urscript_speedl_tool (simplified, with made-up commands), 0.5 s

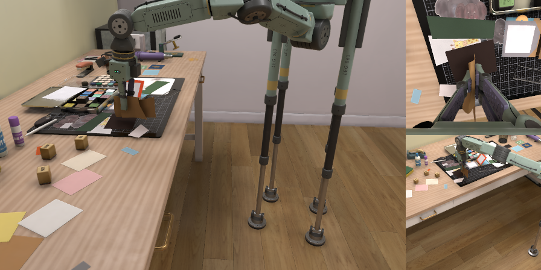R -242 365 976, -9 99 8, 23 -6 97, 4. Camera 1192, 0 43 90, 100 0 0

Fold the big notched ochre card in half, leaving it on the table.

speedl(in_tool([0.001, 0.005, -0.002, 0.08, 0.00, 0.01]), a=5)
rq_move(255)
